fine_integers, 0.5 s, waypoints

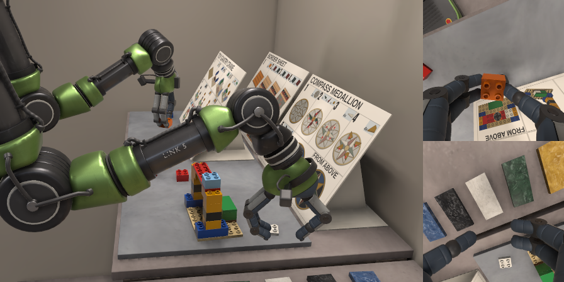R 578 -297 90, -1 1 -100, -88 48 1, 42, tips 0 -30 129, 12 29 130, -12 29 130. L 522 337 117, -1 0 -100, 59 81 -1, 25, tips 0 20 144, 12 -22 146, -12 -22 146. Base. Camera 240 -845 495, 32 88 -34, 94 -33 3
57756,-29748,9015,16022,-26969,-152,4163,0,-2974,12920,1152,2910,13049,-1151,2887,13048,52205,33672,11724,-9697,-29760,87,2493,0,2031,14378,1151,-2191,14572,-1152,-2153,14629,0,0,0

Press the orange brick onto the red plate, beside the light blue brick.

58100,-30005,8885,15965,-27043,-23,4149,0,-2983,12842,1152,2881,13038,-1152,2858,13036,51662,11945,14798,-17086,-26038,220,1013,0,-768,12978,1152,362,13573,-1151,501,13481,-1,-1,-2
